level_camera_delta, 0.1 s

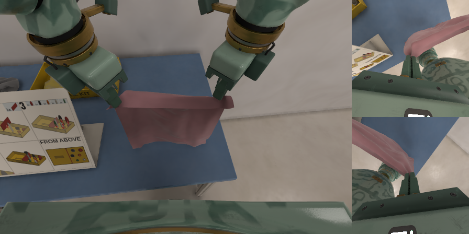R 93 252 225, -7 100 6, 62 0 78, 2. L -125 247 200, 6 99 9, 80 0 -60, 2. Base. Head 0 57. Camera 594, 0 84 54, 100 0 0

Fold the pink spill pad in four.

R500513501500500500502 L500513501501500499499 B500500500
